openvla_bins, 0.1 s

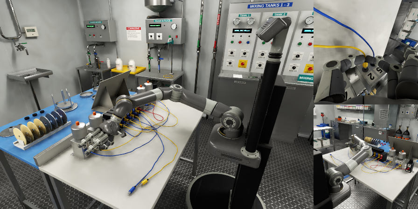R -311 243 948, -48 88 -4, -39 -26 -88, 0, tips 0 -14 158, 30 110 168, 0 9 160, -30 110 169. Base. Camera 668, -2 -91 -42

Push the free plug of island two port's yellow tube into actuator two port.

127 127 129 128 128 128 0 128 128 128 128 128 128 128 128 128 128 128 128 128 128 128
